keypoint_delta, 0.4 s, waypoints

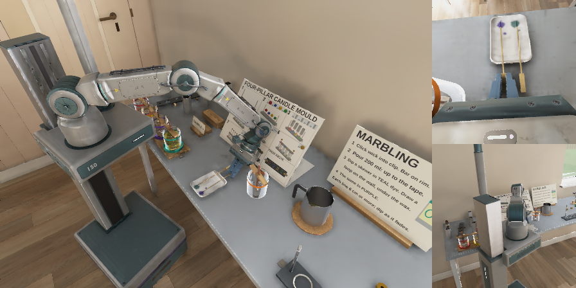R 43 767 704, -52 76 -39, -59 1 81, 8. Base. Camera 784, -2 65 76, 100 2 0

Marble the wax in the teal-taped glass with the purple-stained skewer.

R500486500496500507505500494 B500500500
